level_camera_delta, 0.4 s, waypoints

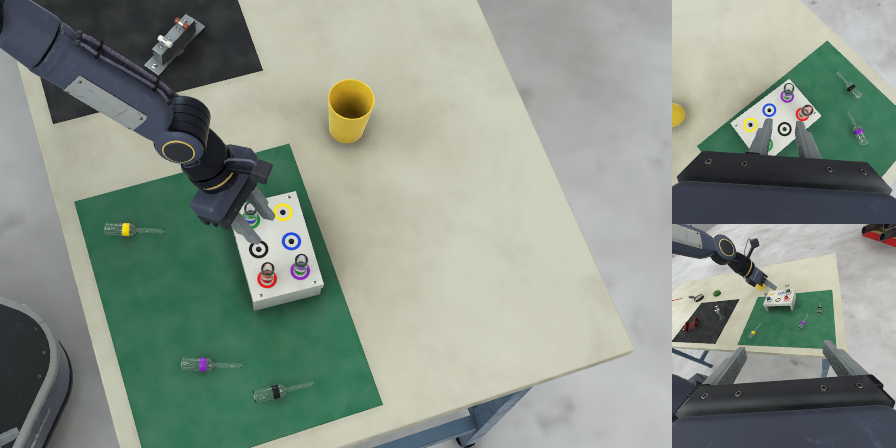R -328 1308 310, 64 56 52, 52 18 -83, 110. L -3 1460 603, 46 85 -24, -46 0 -89, 32. Camera 1597, 7 92 38, 100 -8 0

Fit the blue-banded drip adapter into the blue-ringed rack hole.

R500500500500500500500 L488509541500493501503
